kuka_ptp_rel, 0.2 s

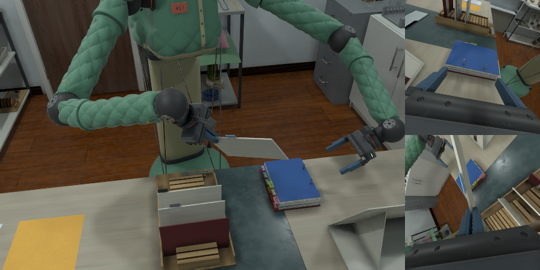R joints 52 40 -42 98 94 -90 3, 803 -172 339, -8 61 -79, 66 -56 -50, 3. L joints 58 44 -71 67 129 -79 82, 856 282 127, -23 -81 -54, -96 27 0, 110. Torso joints 779. Base. Camera 1575 -504 1012, -74 28 -62, 38 92 -3

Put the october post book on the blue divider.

R: PTP_REL {A1 -3.86, A2 -0.56, A3 1.72, A4 2.27, A5 0.89, A6 5.23, A7 5.45}
R: GRIP(0.0)
